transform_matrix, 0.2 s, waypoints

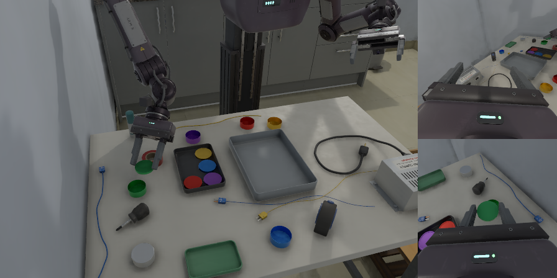R 421 -557 77, 64 -50 -59, -60 -80 2, 51. L 443 139 266, 69 -69 -22, -72 -62 -30, 110. Base. Camera 1104 -640 686, -73 29 -62, 37 93 -1
right matrix: 0.478 -0.605 0.637 0.421 -0.347 -0.796 -0.495 -0.557 0.807 0.016 -0.591 0.077; gripper: 0.051
left matrix: -0.068 -0.725 0.686 0.443 -0.362 -0.623 -0.694 0.139 0.930 -0.295 -0.220 0.266; gripper: 0.110
base: 0.000 0.000 0.000

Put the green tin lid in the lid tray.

right matrix: 0.511 -0.610 0.606 0.400 -0.351 -0.791 -0.501 -0.516 0.785 0.044 -0.618 0.089; gripper: 0.046
